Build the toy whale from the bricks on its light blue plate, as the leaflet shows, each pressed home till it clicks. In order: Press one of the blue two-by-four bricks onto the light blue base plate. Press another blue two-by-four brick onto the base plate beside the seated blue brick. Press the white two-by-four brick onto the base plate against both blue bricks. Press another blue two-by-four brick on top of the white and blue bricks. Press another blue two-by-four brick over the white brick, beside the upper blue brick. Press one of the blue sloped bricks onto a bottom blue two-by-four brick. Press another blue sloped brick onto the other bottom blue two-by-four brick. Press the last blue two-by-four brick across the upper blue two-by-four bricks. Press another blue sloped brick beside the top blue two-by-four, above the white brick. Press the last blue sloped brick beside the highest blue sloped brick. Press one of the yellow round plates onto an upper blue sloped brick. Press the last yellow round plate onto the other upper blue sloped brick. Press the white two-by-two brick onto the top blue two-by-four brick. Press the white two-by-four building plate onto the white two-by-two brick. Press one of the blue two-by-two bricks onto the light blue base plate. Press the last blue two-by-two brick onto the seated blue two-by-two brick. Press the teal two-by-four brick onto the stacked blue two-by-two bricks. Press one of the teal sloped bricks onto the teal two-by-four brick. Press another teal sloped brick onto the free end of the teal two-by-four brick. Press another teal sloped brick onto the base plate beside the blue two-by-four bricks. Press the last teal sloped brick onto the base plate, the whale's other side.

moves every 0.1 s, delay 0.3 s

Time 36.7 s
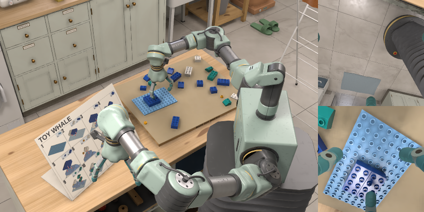C544 R498827622505599511553507415087t500449647i544526646m455526647e563760635 L466767451500600500509500600142t500582647i571459647m429459647e513722399

R517491527500490501500
R524494539500485502500
R531499550500479503500
R534501556499474504500
R536502559499470505500
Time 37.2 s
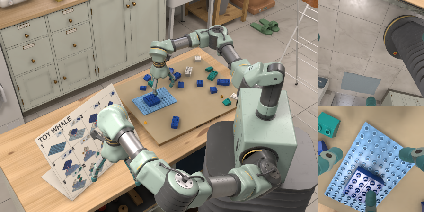C544 R503825630503599512561507421086t500449647i544526646m456525647e570760637 L466767451500600500509500600142t500582647i571459647m429459647e513722399

R536502560499468505500
R536502560499469505500
R535502559498470504500
R533504554498475503500
R529505547499480502500
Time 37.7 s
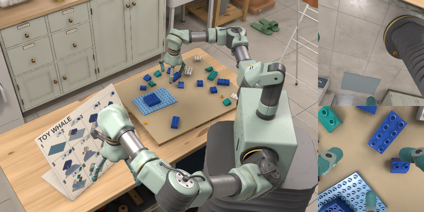C544 R517826656492599508588511454086t500449647i544525646m456525647e592763640 L466767451500600500509500600142t500582647i571459647m429459647e513722399

R522507536500487501500
R516507525500492501500
R509505513
hold
R501499500
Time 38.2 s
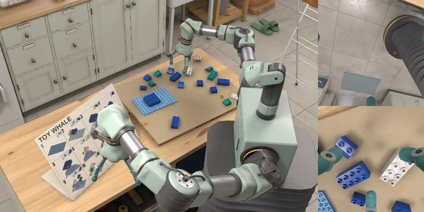C544 R529829676487599503597513480086t500449647i544525646m456525647e598764640 L466767451500600500509500600142t500582647i571459647m429459647e513722399

hold
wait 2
R504497497500517500500
R507497495500533500500
R510496494501546500500
R509496495501548500500
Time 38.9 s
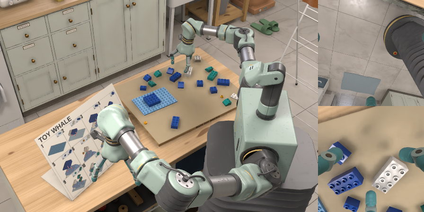C544 R529830678487599503597513478086t500449647i544525646m456525647e598765640 L466767451500600500509500600142t500582647i571459647m429459647e513722399

R508496496500549500500e502503499
R506497496500550500500
R506497496500550500500
R506497496501549500500
R506497497500549500500
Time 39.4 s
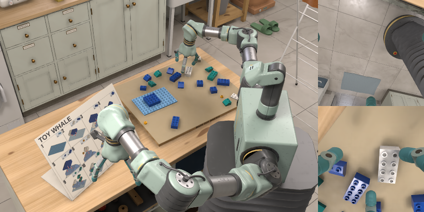C544 R533830676492599511557514419086t500449647i544525646m456525647e602765640 L466768451500600500509500600142t500582647i571459647m429459647e513723399

R506497496500549501500
R505497496500549501500
R506498497501549500500
R506498497500549500500
R506498497500549500500
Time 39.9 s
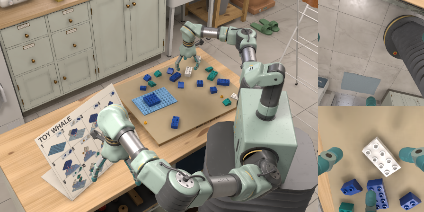C544 R535829675501599514494514401086t500449647i544525646m456525647e600765640 L466767451500600500509500600142t500582647i571459647m429459647e513722399

R506498497500549500500
R506498497500549500500
R507498497500549500500
R507499497500549500500
R508499497501549500500
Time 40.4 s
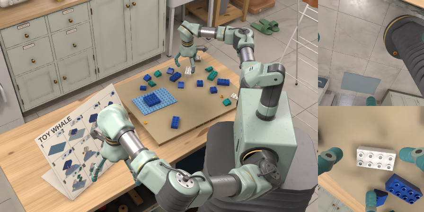C544 R538829674510599510428514432086t500449647i544525646m456525647e596765640 L466767451500600500509500600142t500582647i571459647m429459647e513722399

R509500497501547500500
R510501496501541500500
R512503495500533500500
R509503496500520500500
hold
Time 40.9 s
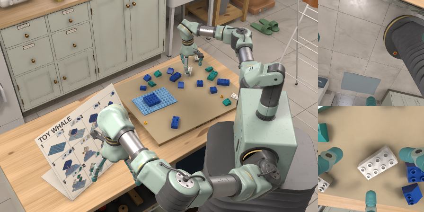C544 R541829673514599501401514498086t500449647i544525646m456525647e595765640 L466767451500600500509500600142t500582647i571459647m429459647e513722399

hold
hold
R501504499500500501500
R501510500
R502514500
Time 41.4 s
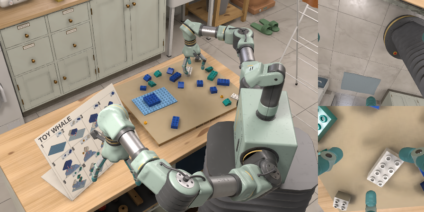C544 R543831672514599497403515522086t500449647i544525646m456525647e597765640 L466767451500600500509500600142t500582647i571459647m429459647e513722399

R502513500
R501508499
hold
hold
hold
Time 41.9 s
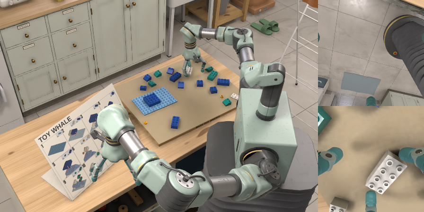C544 R544836673514599497403514522086t500449647i544525646m456525647e597765640 L466767451500600500509500600142t500582647i571459647m429459647e513722399

Rt500504500i496498500m503498500
R501498499499500499500t500505500i495497500m504498500
Rt500505500m504498500
Rt500505500i496497500m504498500
Rt500505500i496498500m504497500
Rt500501500i499499500m501499500
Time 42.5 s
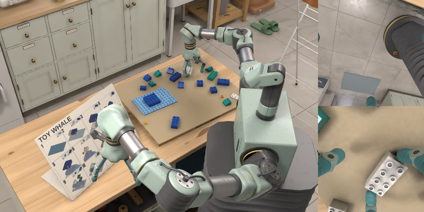C544 R543836673514599496404515522077t500454647i540523646m459523647e596765640 L466767451500600500509500600142t500582647i571459647m429459647e513722399

Rt500503499i495497499m506497499
Rt500507498i490494498m511495497
Rt500510498i485492497m515492497
R501497498501500501500
R500488497t500495502i498503501m502502501
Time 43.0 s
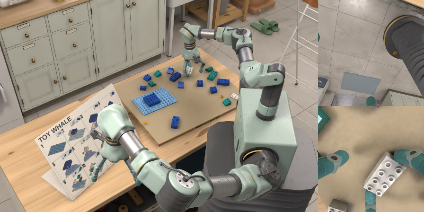C544 R543836673514599496404515522068t500460646i538520646m462520646e596765640 L466767451500600500509500600142t500582647i571459647m429459647e513722399

R496478494500497501500
R486472484500484501500i498505501m502504501
R475473474500470500500t500498500i497503500m504503500
R468481466500458500500i496502500
R467489465500453500500i496501499m505501499
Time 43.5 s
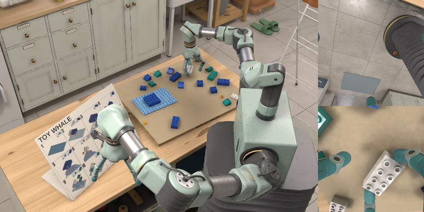C544 R542831671513599497402514517070t500459647i538521647m461521647e597765640 L466767451500600500509500600142t500582647i571459647m429459647e513722399

R469496467500452500500i495500499
R471497468500451500500m505499499
R474498471500452500500m505499499
R475497472499451500500i494499499m506498499
R476497473499452501500i494498499
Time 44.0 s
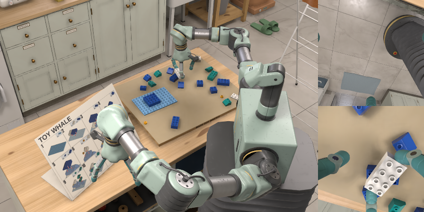C544 R526826656512599508418514444071t500458647i538523647m462523647e590765640 L466768451500600500509500600142t500582647i571459647m429459647e513722399

R476497474500451501500i493498499m506498499
R477497474500452501500i493498499m507498499
R478498475500452500500i493497499
R478498475500452500500i492497499m508498498e485497498 Le498501502
R479498476500451500500
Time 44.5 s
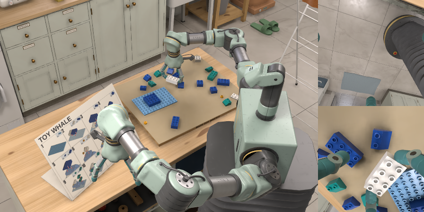C544 R516826646504599513471513405070t500458647i538522647m462522647e585765640 L466767451500600500509500600142t500582647i571459647m429459647e513722399

R478497476500451501500
R478497476500451500500i491498499m508498499
R478497476500452500500
R478497475500452500500i490498499m509498499
R477497475500452501500
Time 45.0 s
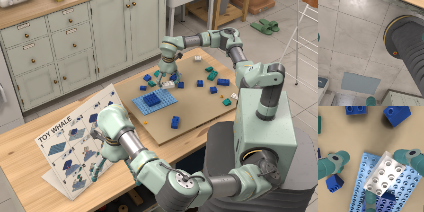C544 R506826635494599512543513411069t500458647i538521647m463521646e579764639 L466767451500600500509500600142t500582647i571459647m429459647e513722399

R476498474500451501500
R475497474500451501500i490498498m510498499
R474497473500451500500e473496493 Le498502502
R472497471500451500500i489498498e469495491
R471497470500451500500m511498499
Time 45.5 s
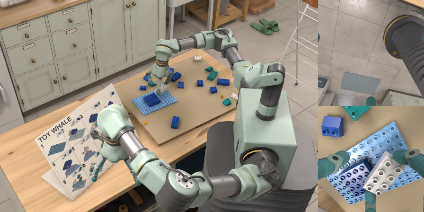C544 R495825624487599505592514463069t500458647i537521647m462521646e571764638 L466767451500600500509500600142t500582647i571459647m429459647e513722399

R468499466500453501500i489499498
R467500466500456501500m512498499
R471505469500466501500
R478507477500477500500m513498498
R488506486500489500500
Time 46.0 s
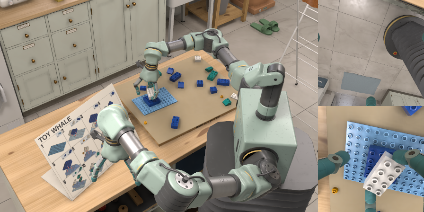C544 R481825611487599495593514534069t500458647i537520647m462521647e557763633 L466767451500600500509500600142t500582647i571459647m429459647e512723399

Ri488499498
Rm513498498
hold
Rm514498497
Ri487499498
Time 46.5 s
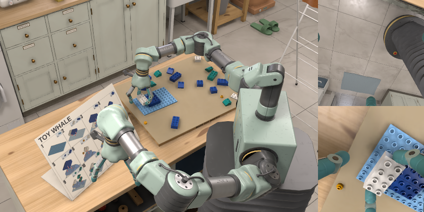C544 R475828605489599492584514553069t500458647i537521647m462521647e549763629 L466767451500600500509500600142t500582647i571459647m429459647e513723399

R501501499
R501507500m514498497
R502513500501500500500
R502516501i486499498m515498497
R502513500
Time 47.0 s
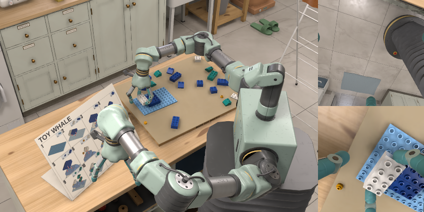C544 R475829605489599492584514552069t500458647i537521647m463520647e550764630 L466767451500600500509500600142t500582647i571459647m429459647e513723399

R502508501m515499497
R501503500i485499497
hold
R501500498
R502500498i485499497
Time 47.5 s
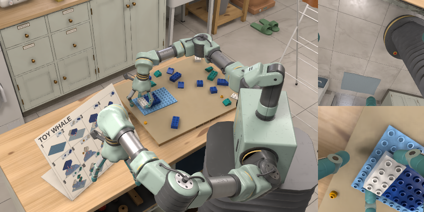C544 R475834605489599493584513553069t500458647i538521647m463521647e550766630 L466767451500600500509500600142t500582647i571459647m429459647e513723399

Ri484499497m516498497
R503500499
hold
R502501500i483498497
R501501499
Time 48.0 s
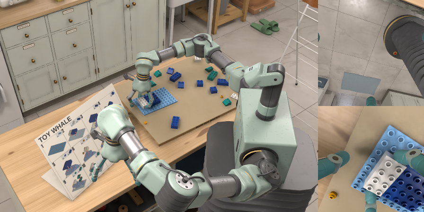C544 R476834605489599493584513553069t500458647i538521646m463521647e550766629 L466767451500600500509500600142t500582647i571459647m429459647e513723399

Ri482498497
Rm516498497
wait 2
R500500499t500493500i488502499m510502498
R500499498t500491500i491504500m507504499
R499499498t500492500i493505500m506505499
R500499498i494504499m505504499
R500499498i495503499m504503499
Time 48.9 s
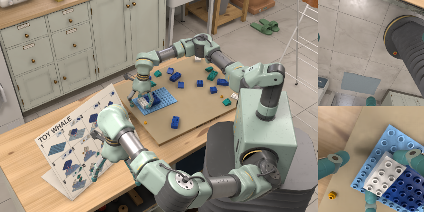C544 R475834605489599493584513553072t500455647i537522646m463522646e549766629 L466767451500600500509500600142t500582647i571459647m429459647e512723399

R500499498i496502499m503502499
R500499498i498502500m502502500
R500499498m501501500
Ri499501500m500501500
Ri500501500m499501500
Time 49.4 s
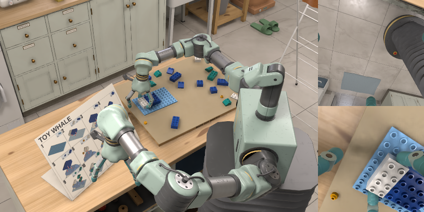C544 R474834605489599493584513553080t500449647i538527646m462527646e548766629 L466767451500600500509500600142t500582647i571459647m429459647e513723399

Ri501501500m498500501
Ri501500500m498500501
R501498499i502500500m496498500
Ri504498500
Ri504498500
hold
Rm499500500
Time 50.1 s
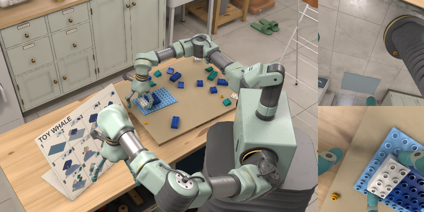C544 R474834604489599493584513553085t500449647i542527647m457526646e548766629 L466767451500600500509500600142t500582647i571459647m429459647e513723399

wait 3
R501489499
R500478499
R499463501503500500500
R497457505506500500500
R492473514509500500500
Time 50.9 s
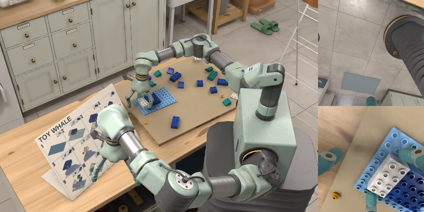C544 R474830604489599493584513552086t500449647i544526646m456526646e548765629 L466767451500600500509500600142t500582647i571459647m429459647e513723399

R487497522509500500500
R487516523507500500500
R490521517
R496516508
R499512502
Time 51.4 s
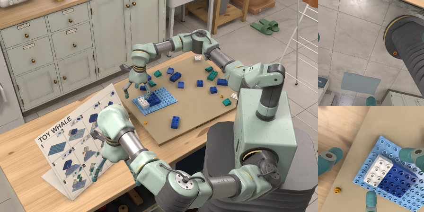C544 R470825612489599504584507554086t500449647i544526646m456526646e545761627 L466767451500600500509500600142t500582647i571459647m429459647e513723399

R501508499
R501508498
R501509499
R501513499
R501516500m498499502
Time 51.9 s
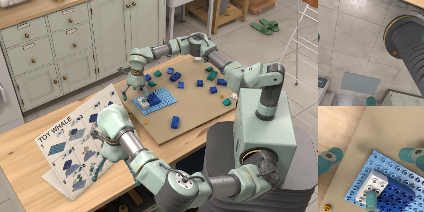C544 R469830613488599504584507554085t500449647i544526646m457526646e544763627 L467767451500600500509500600142t500582647i571459647m429459647e513723399

R501518500
Rm496499503
Rm495498504
R500510503m493498504
R500505503m492498505
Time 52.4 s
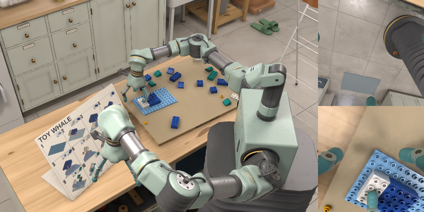C544 R469832613490599503584507554084t500449647i544526646m460527644e543764626 L467767450500600500509500600142t500582647i571459647m429459647e512723399

R500500502m492498505
R501496501m492498504
R502491500
R503487500502501502500m493498501
R503487499m496499500
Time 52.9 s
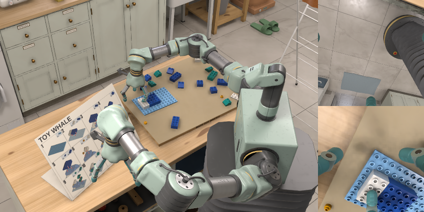C544 R468831613491599503584506554085t500449647i544526646m457526648e543763626 L466768451500600500509500600142t500582647i571459647m429459647e512723399

Rm502501498
Rm505501498
hold
hold
R506494504500499500500t500504500i496497500m503499499
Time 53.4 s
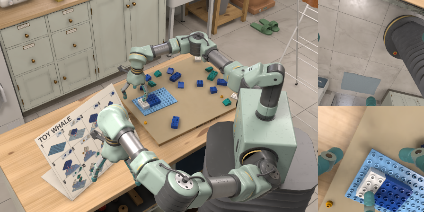C544 R469827613489599505584507553087t500449647i544526646m454525648e544762626 L466767451500600500509500600142t500582647i571459647m429459647e513723399

R514490511500498500500t500512500i490494500m510495499
R526490523499496499500t500512500i490494500m510494500
R537495532499494498500t500512500i490494500m510494500
R546500541499492497500t500503500i496498500m504498500
R551503545499490496500t500513496i484491495m516491495
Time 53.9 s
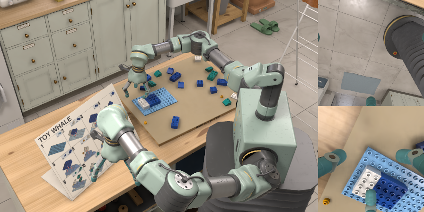C544 R474825619489599504583506556065t500460647i535520647m464520647e548761629 L466767451500600500509500600142t500582647i571459647m429459647e513723399

R553504548498489496500t500503500i497498500m504498500
R553503548498488495500t500511497i488493496m513493496
R553503548499488495500t500497502i504502502m497502502
R552503547500488495500
R549505544500490496500
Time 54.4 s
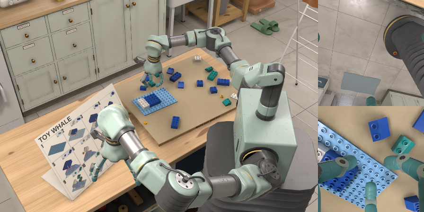C544 R494827637494600501574504567042t500470645i525514645m475514645e568762637 L466767451500600500509500600142t500582647i571459647m429459647e513723399

R544506539500492497500
R534508529500495498500
R524509520500497499500
R513506510
hold
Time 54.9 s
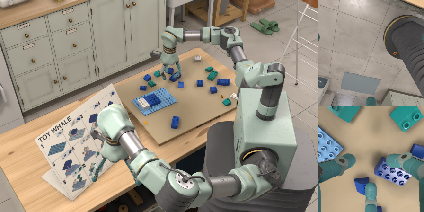C544 R515830657499600500564501577049t500467647i528516646m472516646e583763640 L466767451500600500509500600142t500582647i571459647m429459647e512723399

hold
hold
hold
R501505498
R502511498501499500500
R502515498
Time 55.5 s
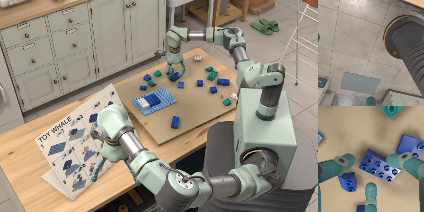C544 R517832659500600500563500577049t500467647i528516646m472516646e585764640 L466767451500600500509500600142t500582647i571459647m429459647e512723399

R502513498
R501507499500500500500
hold
hold
hold
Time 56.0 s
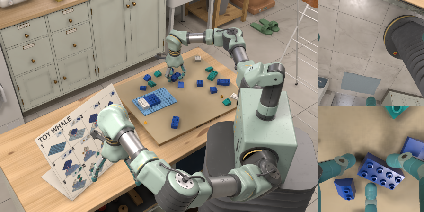C544 R518837659500600500563500578049t500467647i528516646m472516646e585765640 L466767451500600500509500600142t500582647i571459647m429459647e512723399

Rt500505500i497498500m503498500
Rt500511500i490494500m509495500
R501498499499500501500t500504499i496497499m504497499
Rt500503500i498499500m502499500
Rt500502499i498499499m502499499
Rt500507498i492496498m508496498
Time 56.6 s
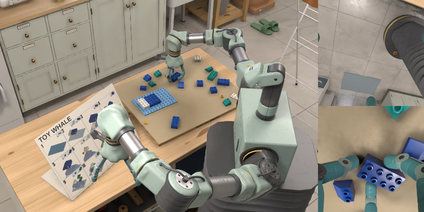C544 R518837659500600500563501578037t500474646i523513646m477513646e585765640 L466767451500600500509500600142t500582647i571459647m429459647e512723399

Rt500510496i487493495m513493495
Rt500510496i486493494m514493494
R501498498501500499500
R500497498t500508497
R498490496
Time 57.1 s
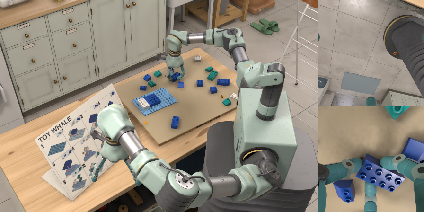C544 R518837659499600499563501578031t500479645i521511646m479512646e585765640 L466767451500600500509500600142t500582647i571459647m429459647e512723399

R494482491
R485477479500502500500
R475478467500505500500
R465483455500508500500e468492495
R459488449500510500500e460492493
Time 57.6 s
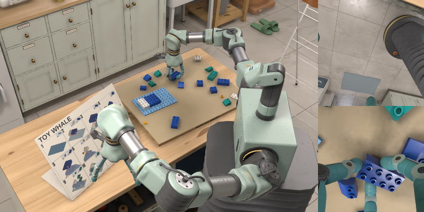C544 R516833656500600500563500578031t500479645i521511646m479512646e584764640 L466767451500600500509500600142t500582647i571459647m429459647e512723399

R456491445500511500500e454491490
R455492445500513500500
R456492445500513500500
R457491445500513500500
R460494448500510501500
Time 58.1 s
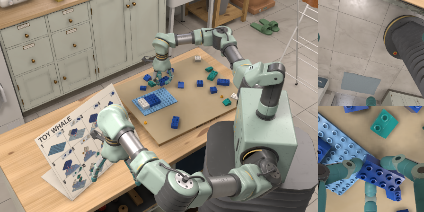C544 R498828635500600500574500567031t500479645i521511646m479512646e568761637 L466768451500600500509500600142t500582647i571459647m429459647e512723399

R464497454500508501500
R473503465500505501500
R481505475499503500500
R490505486
R497502494500501500500
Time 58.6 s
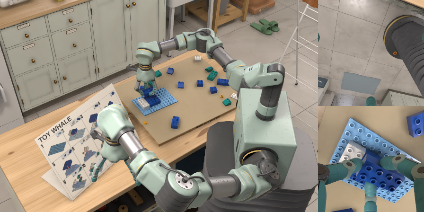C544 R480827613500600500583500555031t500479645i521511646m479512646e549760629 L466767451500600500509500600142t500582647i571459647m429459647e513723399

hold
hold
hold
R501501500
R501504501501500499500i486495494m514495494
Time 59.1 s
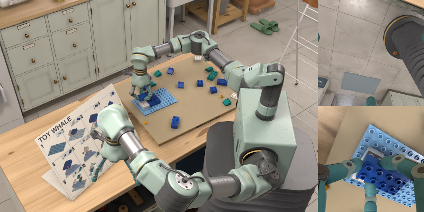C544 R478828610500600500584500554031t500479645i521511646m479512646e546761627 L466767451500600500509500600142t500582647i571459647m429459647e513723399

R502505501
R501503501
R501501499
hold
R502499497
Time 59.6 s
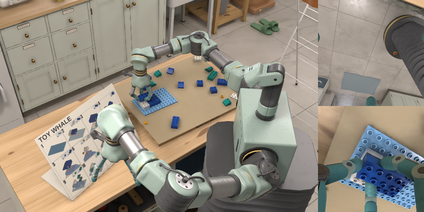C544 R478830611501600501584499554031t500479645i521512646m479512646e545762627 L466767451500600500509500600142t500582647i571459647m429459647e513723399

hold
R503499499
R502499500
R502500500
R501500500
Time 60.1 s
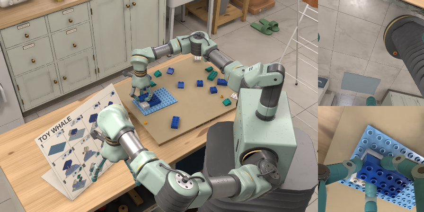C544 R478830610501600501584499554030t500479645i521512646m479512646e545762627 L466767451500600500509500600142t500582647i571459647m429459647e513723399

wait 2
Rt500503499i493497498m507497498
R500499499t500499500i499500500m501500500
Rt500499500i501501500m499501500
Rt500497500i502501500m498501500
Rt500496500i503502500m497502500
Rt500493500i505503500m495503500
Rt500493501m495503500
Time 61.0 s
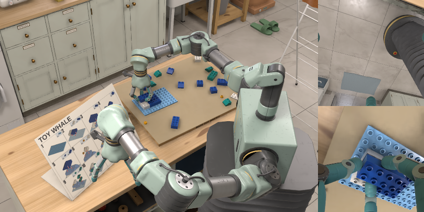C544 R478831610501600501584498554035t500477645i523513646m477513646e545762627 L466767451500600500509500600142t500582647i571459647m429459647e513723399

Rt500494501i503502500m497502500
hold
hold
Ri501501500
hold
